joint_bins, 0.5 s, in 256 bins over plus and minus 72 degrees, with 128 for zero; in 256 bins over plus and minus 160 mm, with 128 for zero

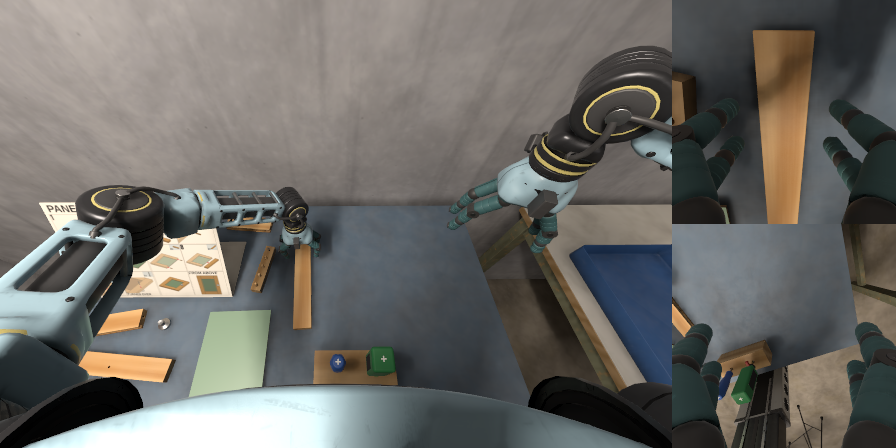R joints 112 77 -96 130 -77 98 -16, 357 -273 381, 0 0 -100, -35 -94 0, 112, tips 19 -66 131, 19 66 131, -19 66 131, -19 -66 131. L joints 73 20 -112 71 -97 59 -30, 492 106 53, 0 0 -100, 7 -100 0, 72, tips 19 44 131, 19 -44 131, -19 -44 131, -19 44 131. Torso joints 832. Base. Head 0 55. Camera 126 -1 721, 57 0 -82, 0 -100 0

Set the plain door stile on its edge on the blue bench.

128 128 128 128 128 128 128 255 128 128 128 128 128 128 128 128 128 128 128 128 123 125 127 120 127 125 125 141 128 122 128 128 132 128 128 132 128 128 124 128 128 128 128 128 128 128
